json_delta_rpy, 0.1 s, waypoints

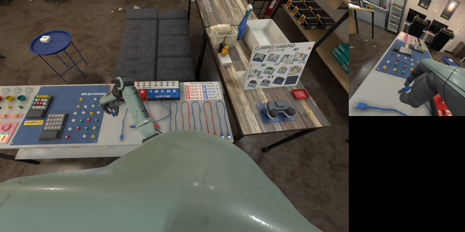R 412 475 115, -24 0 -97, -1 100 1, 11, tips 19 35 149, 21 76 150, 8 52 89, -14 49 80. Base. Camera 92 15 861, 45 10 -88, 23 -97 0

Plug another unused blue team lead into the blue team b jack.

{"arm": {"position": {"x": 0.4, "y": 0.9, "z": 0.7}, "grip": 0.08, "thumb": {"thumb_x": 0.2, "thumb_y": 0.6, "thumb_z": 0.2}, "index": {"index_x": -1.0, "index_y": 1.0, "index_z": 0.0}, "middle": {"middle_x": -0.1, "middle_y": 0.0, "middle_z": -0.1}, "ring": {"ring_x": 0.0, "ring_y": 0.0, "ring_z": -0.1}}}
